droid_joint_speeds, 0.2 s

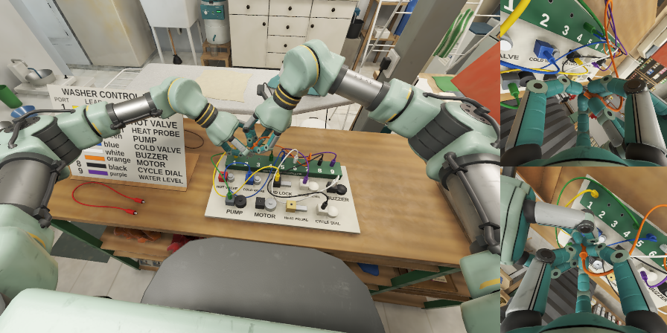R joints 84 18 -77 90 -114 95 -50, 505 42 1002, -6 41 -91, 2 -91 -41, 8, tips 0 -12 146, 9 7 146, -10 6 146. L joints 75 41 -78 100 -92 67 1, 504 52 973, -1 -71 -71, 87 -36 35, 11, tips 0 15 132, 9 -5 132, -12 -8 132. Torso joints 377. Base. Camera 103 10 1406, 62 7 -78, 12 -99 0

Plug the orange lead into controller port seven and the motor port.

[0.00, 0.00, 0.00, 0.00, 0.00, 0.00, 0.00, 0.96, 0.000, 0.000, 0.000, 0.000, 0.000, 0.000, 0.000, 0.000, 0.000, 0.00, 0.00, 0.00, 0.00, 0.00, 0.00, 0.00, 0.88, 0.000, 0.016, -0.002, 0.018, -0.008, 0.001, -0.019, -0.006, 0.000, 0.000, 0.000, 0.000, 0.00]
